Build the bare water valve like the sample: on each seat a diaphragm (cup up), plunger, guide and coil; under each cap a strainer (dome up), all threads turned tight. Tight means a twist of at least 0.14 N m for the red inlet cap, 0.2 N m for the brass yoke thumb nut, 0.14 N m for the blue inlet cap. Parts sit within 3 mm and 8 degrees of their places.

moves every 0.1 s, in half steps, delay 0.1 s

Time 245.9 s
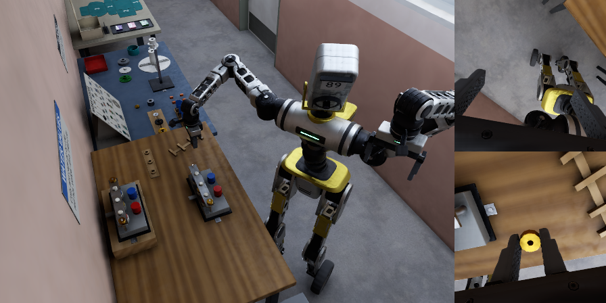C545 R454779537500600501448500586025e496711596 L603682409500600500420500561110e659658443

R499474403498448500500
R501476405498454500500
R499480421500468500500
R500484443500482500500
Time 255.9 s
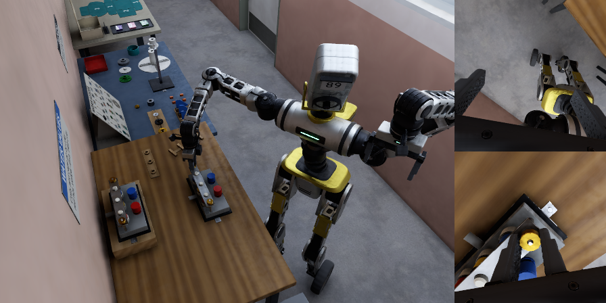C545 R454786515500600500539500592025e478716582 L603682409500600500420500561110e659658443

R498500500500610500500
R498500500500608502500
R500500500500608500500
R500500500500610500500e499506504
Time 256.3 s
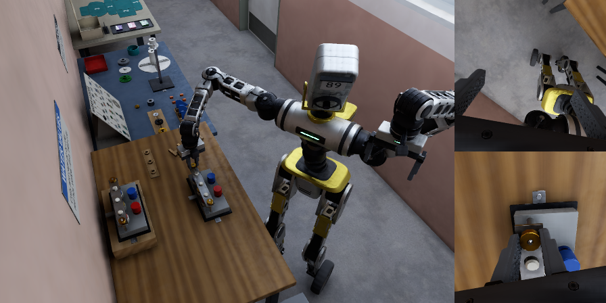C545 R454786515500600500595500533025e478715581 L603682409500600500420500561110e659658443

R500500500500610500500
R500500500500608500500
R500500500500610500500
R500502500500610500500
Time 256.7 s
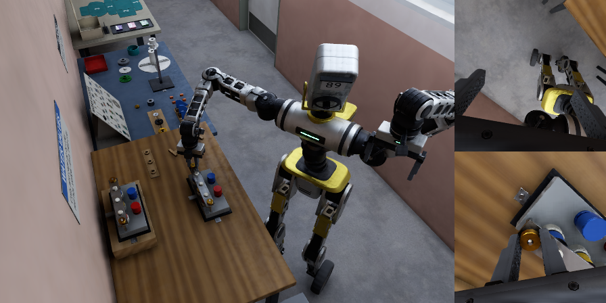C545 R454786515500600500582500442025e478716581 L603682409500600500420500561110e659658443

R498502500500610500500
R498502500500610500500
R498502500500608500500
R500502500500608500500
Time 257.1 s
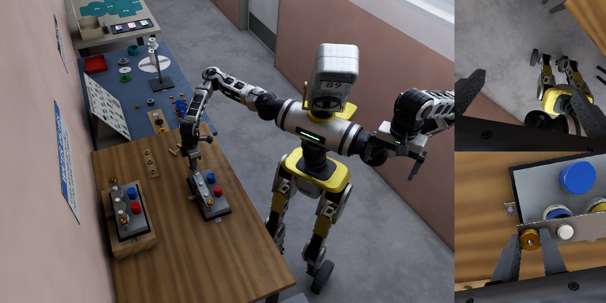C545 R454786515500600500522500403025e478716581 L603682409500600500420500561110e659658443

R500502500500610500500e499506504
R500502500500610500500
R498502500500610500500
R498502500500608500500
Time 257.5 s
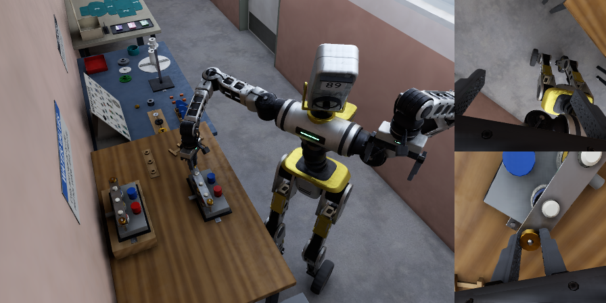C545 R454786515500600500434500425025e478716581 L603682409500600500420500561110e659658443

R498502500500608500500
R500502500500592500500
R500502500500550500500
hold
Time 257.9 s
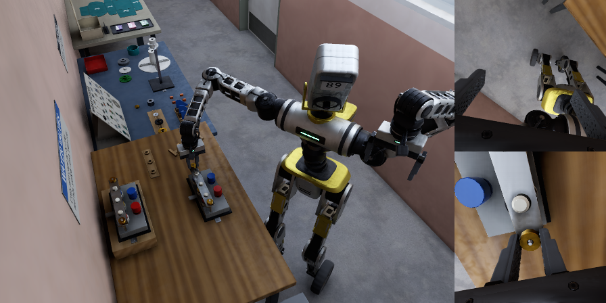C545 R454786515500600500403500476025e478716581 L603682409500600500420500561110e659658443

R498502500500502500500
hold
R498502500500500500510
R500502500500500500508
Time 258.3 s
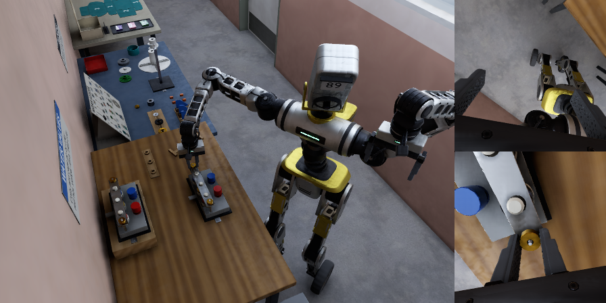C545 R454786515500600500402500479035e478716581 L603682409500600500420500561110e659658443

hold
R500500500
R500498500500482500500
R500498500500438500500
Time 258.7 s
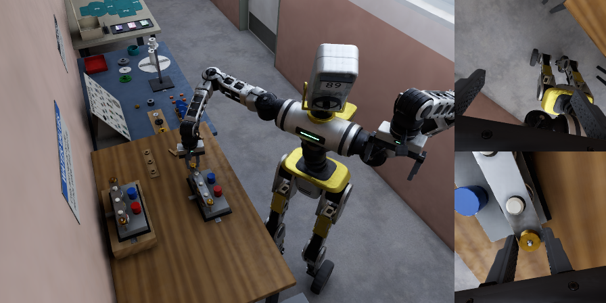C545 R454786515500600500406500467033e478716581 L603682409500600500420500561110e659658443

R500500500500404500500
R500500500500394500500
R500500500500392500500
R500500500500390500500e501504504
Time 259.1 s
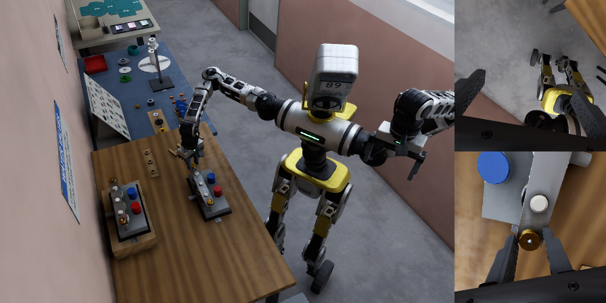C545 R454786515500600500450500414033e478716581 L603682409500600500420500561110e659658443

R500500500500390500500
R500500500500390500500
R500500500500390500500
R500500500500392500500
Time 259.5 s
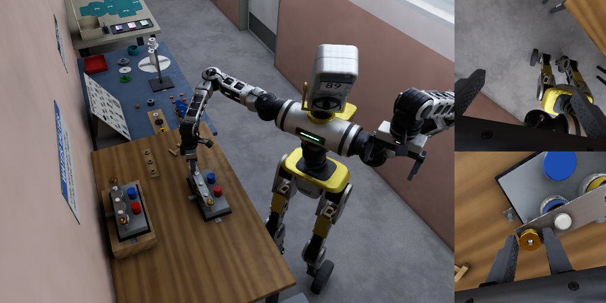C545 R454786515500600500531500405033e478716581 L603682409500600500420500561110e659658443

R500500500500392500500
R500500500500390500500
R500500500500390500500
R500500500500392500500
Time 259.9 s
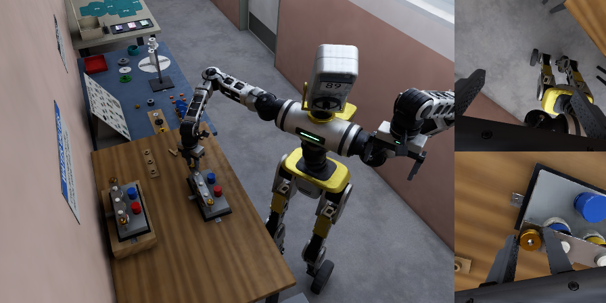C545 R454786515500600500591500459033e478716581 L603682409500600500420500561110e659658443

R500500500500392500500e502506502 Le500498500
R500500500500390500500
R500500500500390500500
R500502500500390500500
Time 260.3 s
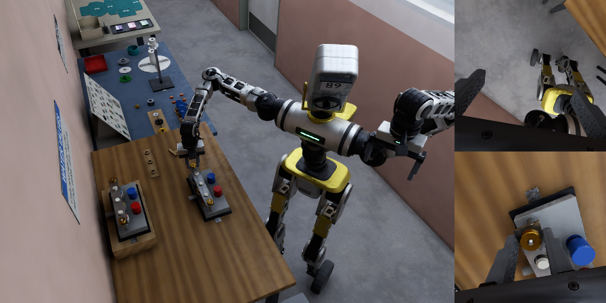C545 R454786515500600500591500541033e478716581 L603682409500600500420500561110e659658443

R500500500500392500500
R500500500500392500500
R500500500500390500500
R500500500500390500500
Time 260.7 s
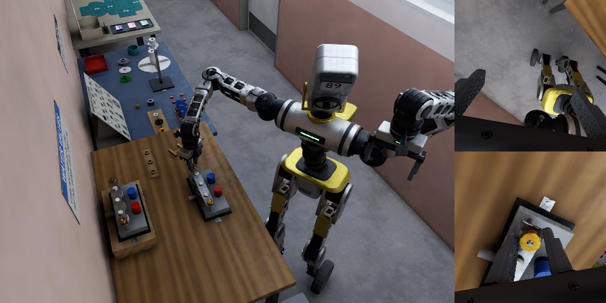C545 R454786515500600500531500595033e478716581 L603682409500600500420500561110e659658443

R500500500500392500500
R500500500500392500500
R500500500500390500500e500506502
R500500500502390500500
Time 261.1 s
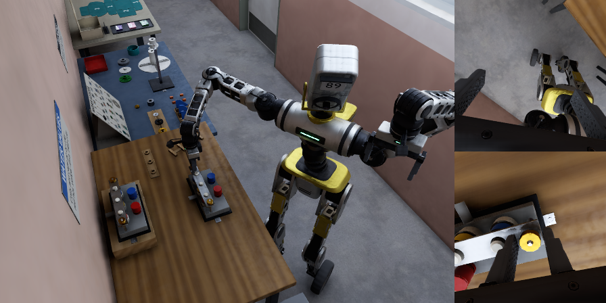C545 R454786515500600500442500581033e478716582 L603682409500600500420500561110e659658443

R500500500502408500500
R500500500500452500500
R500500500500486500500
hold
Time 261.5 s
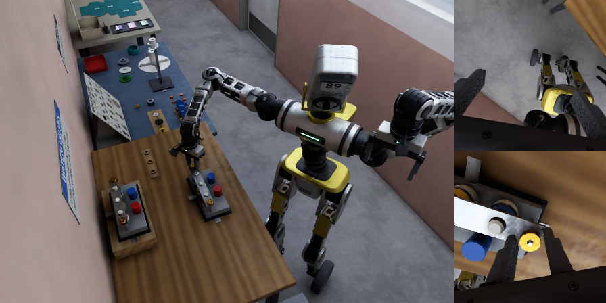C545 R454786515500600500419500558033e478716581 L603682409500600500420500561110e659658443

R500500500500500500484
hold
hold
hold
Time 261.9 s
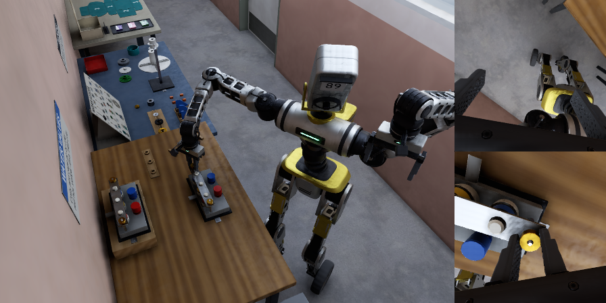C545 R454786515500600500419500558025e478716581 L603682409500600500420500561110e659658443

R498500500500518500500
R498500500500562500500
R498500500500596500490
R498500500500606500500
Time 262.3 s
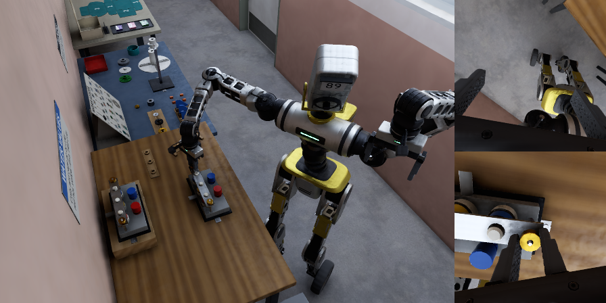C545 R454786515500600500449500586025e478716581 L603682409500600500420500561110e659658443

R498500500500608500500
R498500500500610500500
R498500502500610500500
R498500502500610500500
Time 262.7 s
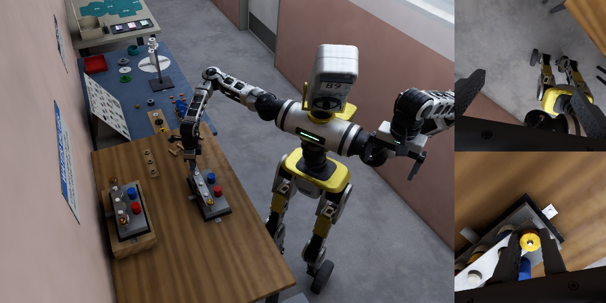C545 R454786515500600500529500596025e478716581 L603682409500600500420500561110e659658443

R498500500500610500500e499504504
R498500500500610500500
R498500500500610500500
R498500502500610500500
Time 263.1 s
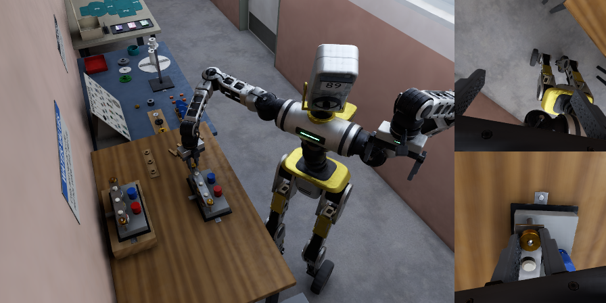C545 R454786515500600500591500542025e478716581 L603682409500600500420500561110e659658443

R500500502500608500500
R500500502500608500500
R500500500500610500500
R500500500500610500500e500506502
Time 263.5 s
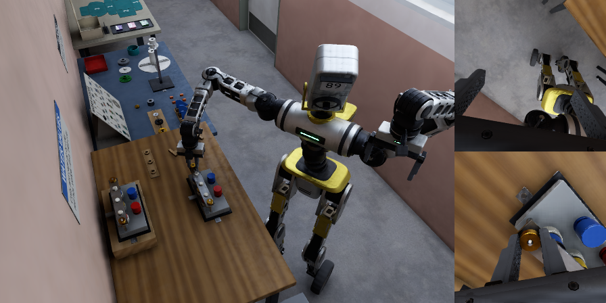C545 R454786515500600500587500451025e478716581 L603682409500600500420500561110e659658443

R500500500500610500500
R500500502500610500500
R500500502500608500500
R500500500500608500500
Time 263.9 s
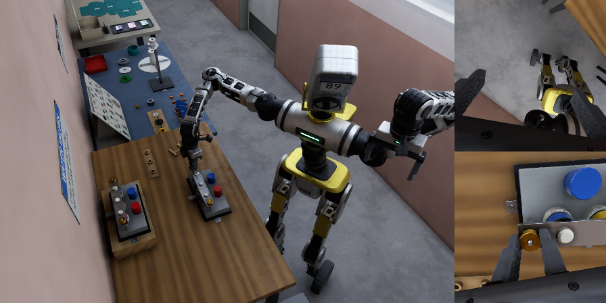C545 R454786515500600500523500403025e478716581 L603682409500600500420500561110e659658443

R500500500500610500500
R500500500500610500500
R500500500500610500500
R500500500500610500500
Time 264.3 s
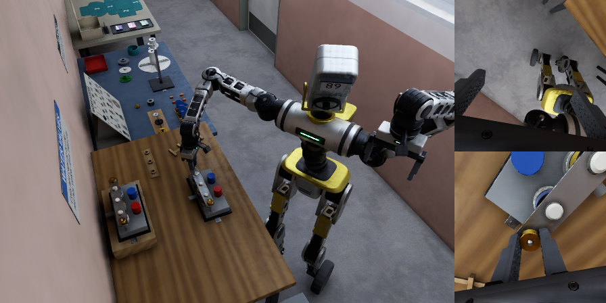C545 R454786515500600500451500413025e478716581 L603682409500600500420500561110e659658443

R500500500500608500500
R500500500498608500500e502506502 Le500498500
R500500500498592500500
R500500500500550500500
